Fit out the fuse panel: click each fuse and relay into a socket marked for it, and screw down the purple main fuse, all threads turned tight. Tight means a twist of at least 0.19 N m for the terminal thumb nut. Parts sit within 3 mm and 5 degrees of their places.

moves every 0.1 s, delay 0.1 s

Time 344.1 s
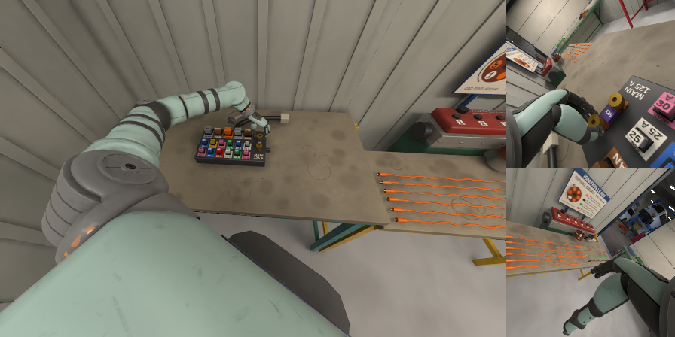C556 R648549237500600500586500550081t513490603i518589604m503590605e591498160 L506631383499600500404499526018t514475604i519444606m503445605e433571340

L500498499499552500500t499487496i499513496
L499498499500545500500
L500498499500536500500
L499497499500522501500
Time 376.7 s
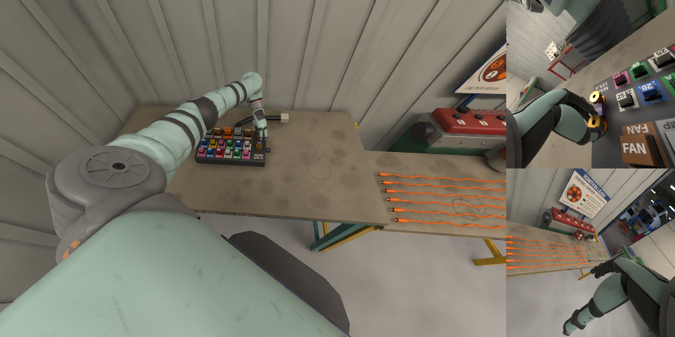C556 R648549236500600500586500550081t513490603i518589604m503590605e591498160 L506631382500600500456500590018t513476604i519445605m503445605e465571343

hold
L499496499t501491498i499507498m500504499
L499495499500498500500t500498500i500501500m500501500
L499496499500487500500t500501500i500499500m500499500
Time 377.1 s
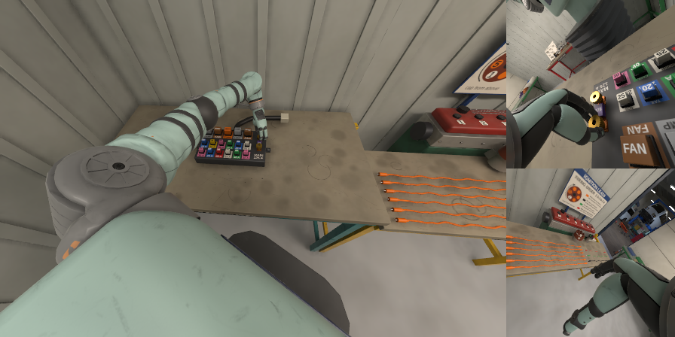C556 R648549236500600500586500550081t513490603i518589604m503590605e591498160 L506631382500600500456500590019t513476605i519444605m503445605e464571343

L499497499500474500500t500501500i500499500m500498500
L498498499500461500500t500502500i500498500m500498500e449505496
L498498500501451500500t500502500i500498500m500497500
L498499499500448499500t500504500i500496500m500496500
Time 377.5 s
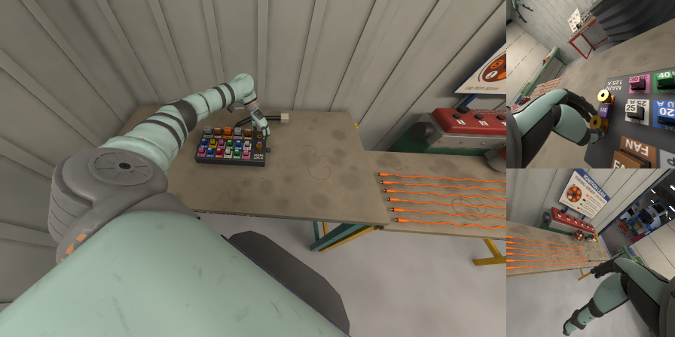C556 R648549236500600500586500550081t513490603i518589604m503590605e591498160 L506630383498600500420499560024t512479605i519442606m503443606e450573343

L499499499500447499500i500496499
L499499500500447499500i500498500
L499499499501448499500i499500500
L500499498501450499500
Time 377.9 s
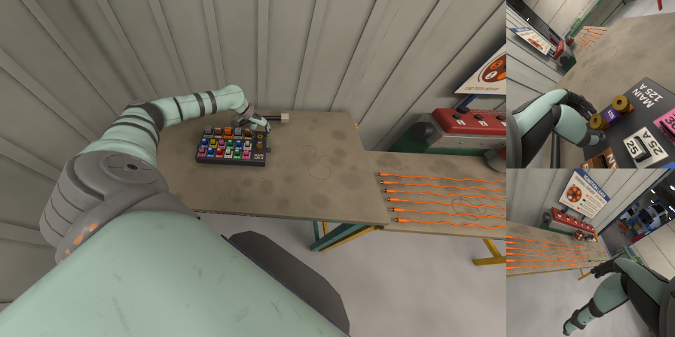C556 R648549237500600500586500550081t513490603i518589604m503590605e592498160 L506631383498600500401498483031t512482605i519438605m503439606e429571338

L501498497500452499500e492503495
L501498498500451499500
L500498500501448499500
L499498501501447500500
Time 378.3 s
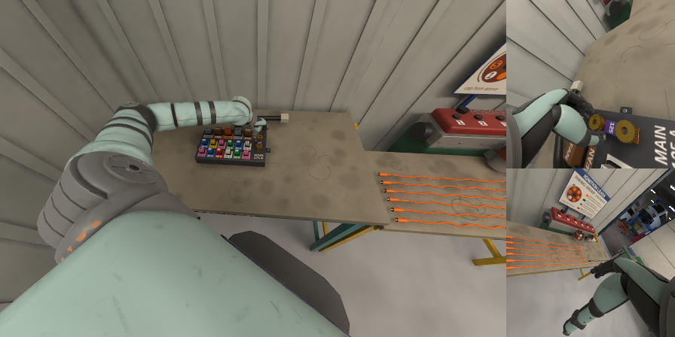C556 R648549237500600500586500550081t513490603i518589604m503590605e592498160 L506631382499600499440499420030t512482605i518439606m503439606e424571336

L499498501501447500500
L500498500501447501500
L500498499500447501500
L499499499500455501500
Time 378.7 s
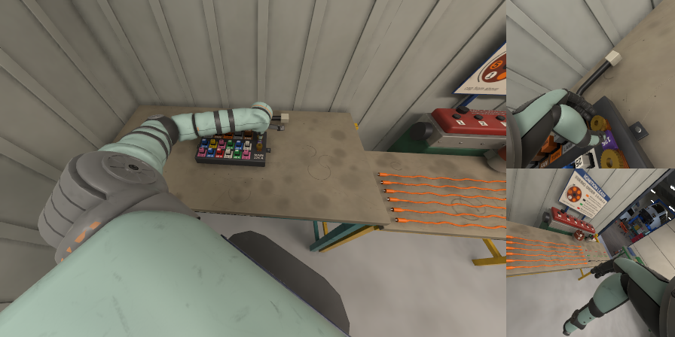C556 R648549237500600500586500550081t513490603i518589604m503590605e592498160 L506630383501600499517499401030t512482605i518439606m503439606e436580337

L499499499500465502500
L499499499500478502500
hold
hold
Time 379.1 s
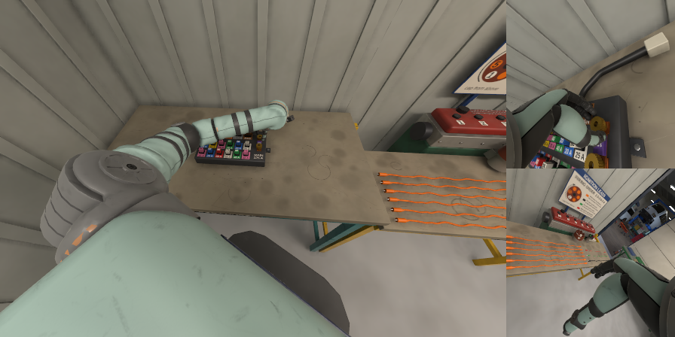C556 R648549237500600500586500550081t513490603i518589604m503590605e591498160 L506630383500600500558500419030t512482605i518439606m503439606e449586336

hold
hold
L499500499t501494500i500505500m500505500
L499501499i500506500m500506500
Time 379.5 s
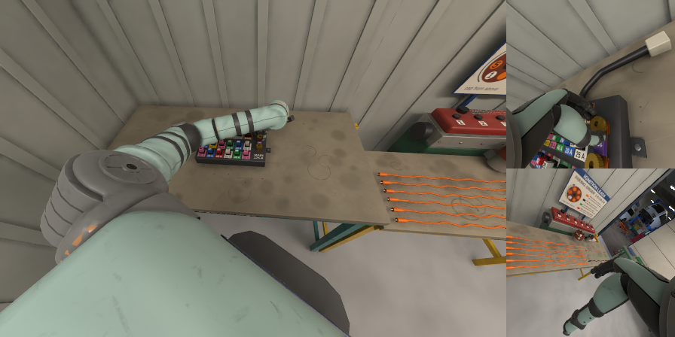C556 R648549237500600500586500550081t513490603i518589604m503590605e591498160 L506630383500600500558500419030t512482605i518439606m503439606e450587336

Lt500494500i500506500m500506500
L499500499500502500500t500498499i500501499m500501499
L499500499500513500500t501493498i500503499m500501499
L499500500500527499500t501488497i499507498m500502499
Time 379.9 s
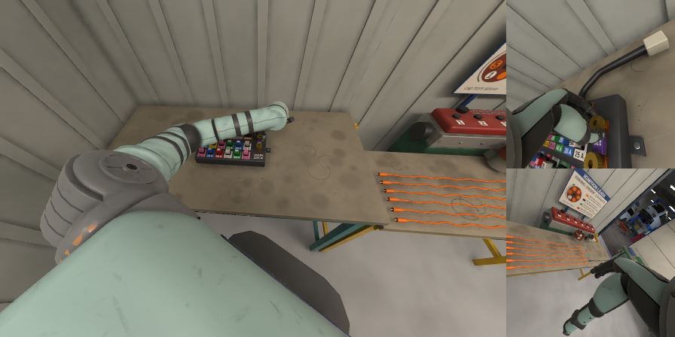C556 R648549237500600500586500550081t513490603i518589604m503590605e591498160 L506631383499600500555500416022t512478605i518443605m503445605e449587336

L498499500500539499500t501484495i499511497m500504498
L498499500500548500500
L498498500500552500500i500511497m501504499e461475500
L498498500499553499500
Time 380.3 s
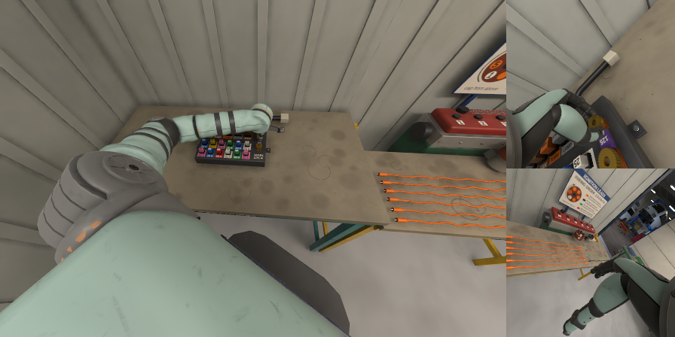C556 R648549237500600500586500550081t513490603i518589604m503590605e591498160 L506631383499600500495500400018t515476604i517444605m503446604e436582336

L498499500499553499500t498486496
L498499499499553499500
L499498499500551499500
L499498500500549499500t494487496i499513496m500505498
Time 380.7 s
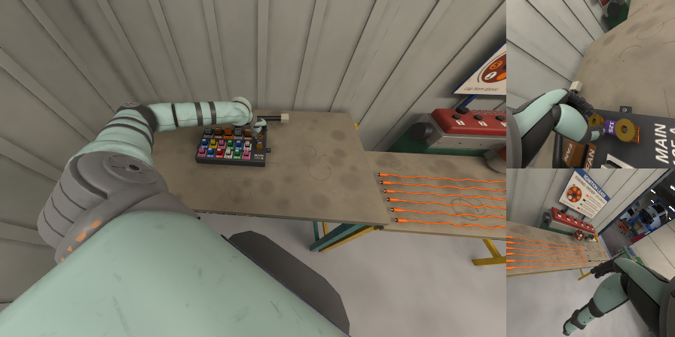C556 R648549237500600500586500550081t513490603i518589604m503590605e592498160 L506632382499600499424498435018t517475604i518443606m503445605e425571336

L498498501500549500500
L499498500500551499500
L500498499499553498500
L500497497499554499500
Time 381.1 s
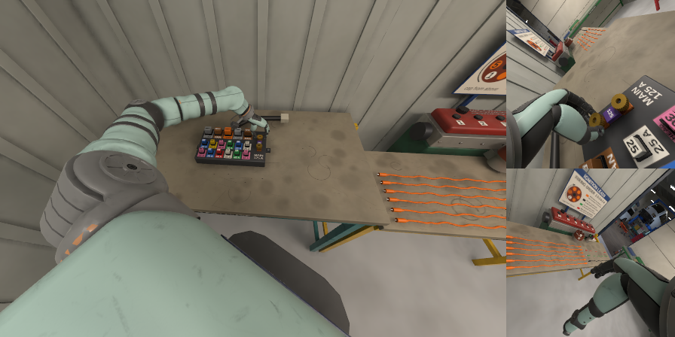C556 R648549237500600500586500550081t513490603i518589604m503590605e591498160 L506632383499600501400499505018t514475604i517442606m503447604e429570338

L500497497500553500500
L500497497500553500500
L498497496500546500500i501515495m501502499
L498497496500536501500
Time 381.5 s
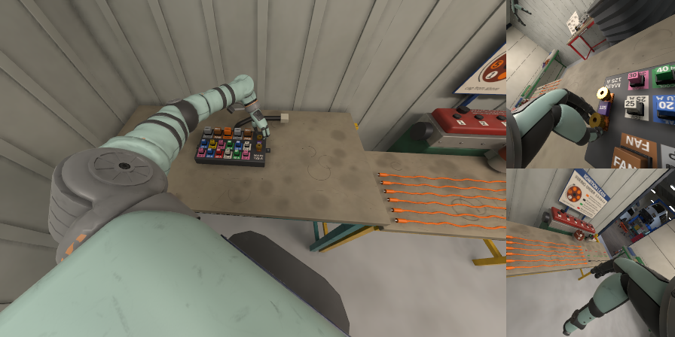C556 R648549236500600500587500550081t513490603i518589604m503590605e591498159 L506632383501600500434500575017t512475604i517443605m503448604e450573342

L497498497500523502500i501513496
L496498497i500513497m501500500
L495498497500502501500
hold
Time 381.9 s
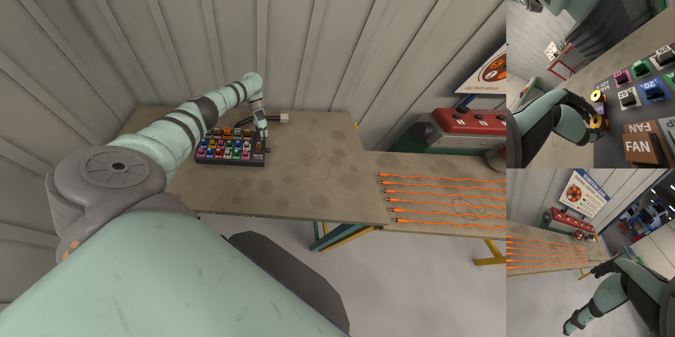C556 R648549236500600500586500550081t513490603i518589604m503590605e590498159 L506631383500600500457500590017t510476604i518444605m503448604e464571343

Lt502488497i499510497
L497497499t502495499i500504499m500501500
L497496499500499501500t501500500i500499500m500501500
L497496499500489500500t500501500i500499500m500499500
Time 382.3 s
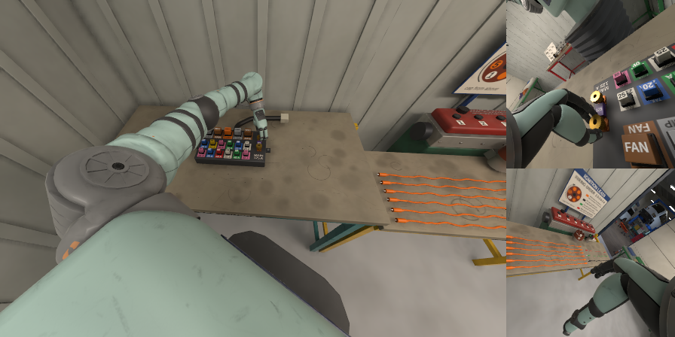C556 R648549236500600500586500550081t513490603i518589604m503590605e591498160 L506631383500600500457500590018t509476604i518444606m503447605e465571343

L497497499500477500500t500502500i500498500m500499500
L497498499500464500500t501502500i500498500m500498500
L498498499500454500500t501504500i500496500m500496499e444504494
L498498499500451500500i500497500
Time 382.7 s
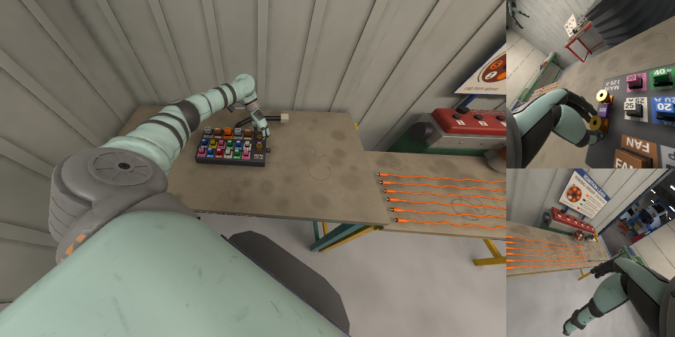C556 R648549237500600500586500550081t513490603i518589604m503590605e591498160 L506631383500600500424499565024t509479604i518441606m503444605e452573343

L499499499500450500500
L500499500500449499500
L500498500500449499500
L499498499500451499500t501500500m500499501
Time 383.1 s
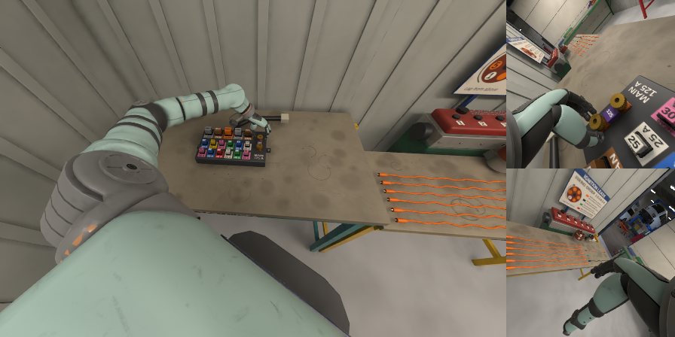C556 R648549237500600500586500550081t513490603i518589604m503590605e592498160 L506631383498600500400498494029t509482604i518439606m503441604e431571339

L500498498500454499500t502500500i500501500
L500498497500455499500m500499501
L500498498500452499500t502500500m500499500
L500498501501450499500
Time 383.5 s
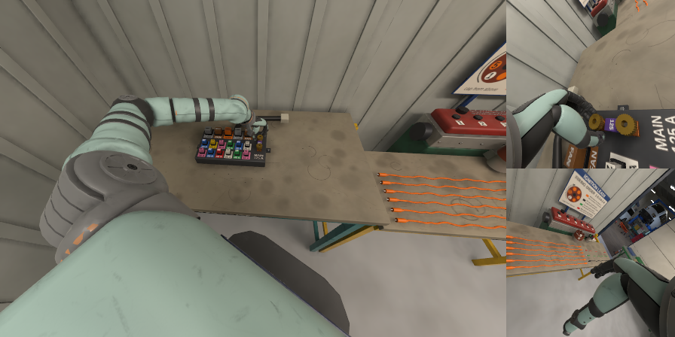C556 R648549237500600500586500550081t513490603i518589604m503590605e592498160 L506631382499600499429498430029t511482604i518439606m503440605e424567338

L500498501501449500500
L500498500501450501500
L500498500501450501500
L499498499501455501500
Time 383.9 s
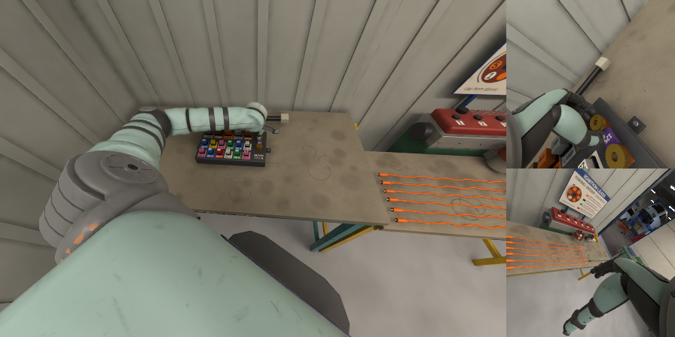C556 R648549237500600500586500550081t513490603i518589604m503590605e592498160 L506631383500600499498499400029t512482604i518440606m503440605e432575338

L499498499500464501500e531511503
L499498499500477501500
L499499499500490501500
hold
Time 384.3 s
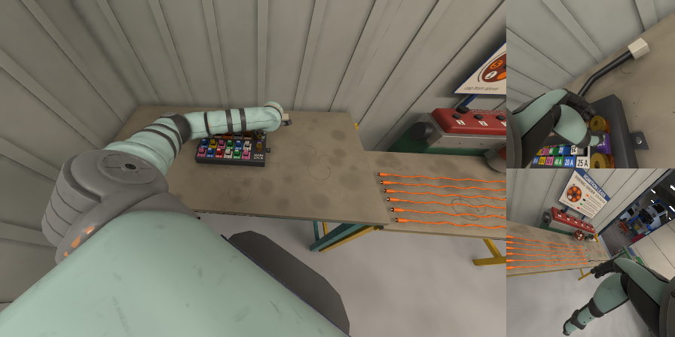C556 R648549237500600500586500550081t513490603i518589604m503590605e591498160 L506630383500600500542500409029t512482604i518440606m503440605e443580339

L499499499
Lt501500500i499502499
L498499499t501495500i499508499m500506500
L497500500t500489500i500512500m500511500
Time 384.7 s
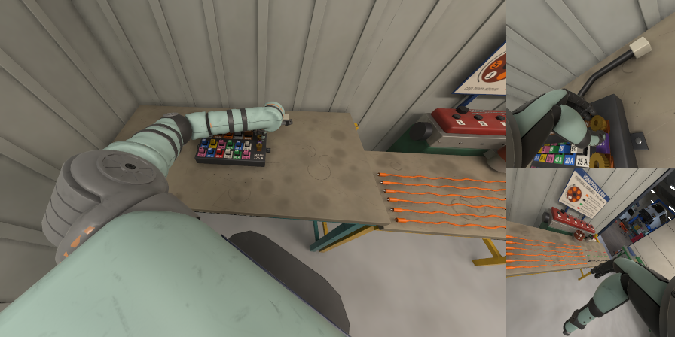C556 R648549237500600500586500550081t513490603i518589604m503590605e591498160 L506630383500600500543500410029t512481604i518441605m503440605e445581339

L498501500t500489500m500512500
Lt501491498i500504498m500500499
L498501499t504475490i499514493m501502497
Lt506461479i498525487m501507495
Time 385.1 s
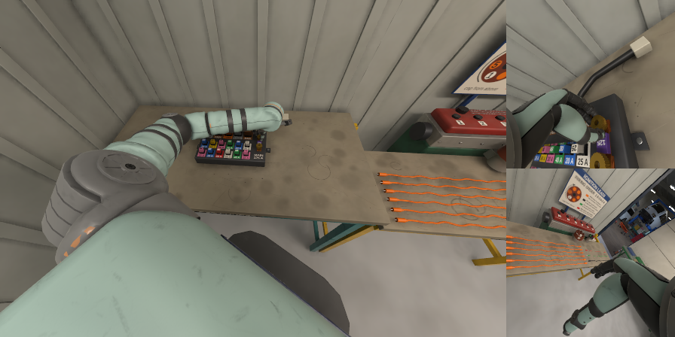C556 R648549237500600500586500550081t513490603i518589604m503590605e591498160 L505631383500600500543500410019t512478605i518445606m503448605e444581339

Lt506460477i498527486m501510495
Lt507460476i498530485m500512495
hold
hold
L498500501500503500500t509460476m501511495
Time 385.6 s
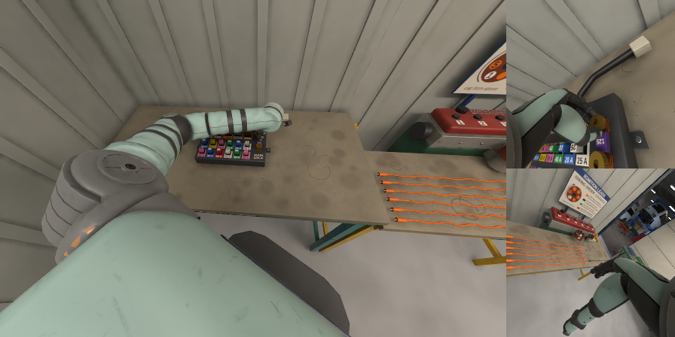C556 R648549237500600500586500550081t513490603i518589604m503590605e591498161 L505631383500600500543500410015t510475604i518445605m503449604e444581339

L498500500500508500500
L498500500500513499500
L498500501500517499500
L499500501500519500500
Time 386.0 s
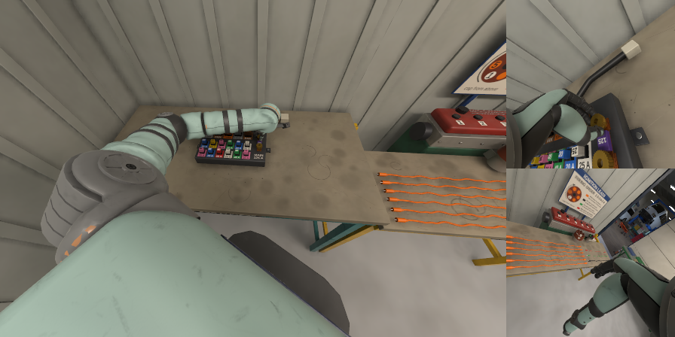C556 R648549237500600500586500550081t513490603i518589604m503590605e592498161 L505631383500600500529500404015t513475604i517445605m503450603e441580339

L499500501500520500500i499531484m501509496
L500499501500519500500
L500499501500515500500
L501500501500510500500t500460477i499532484m501506497
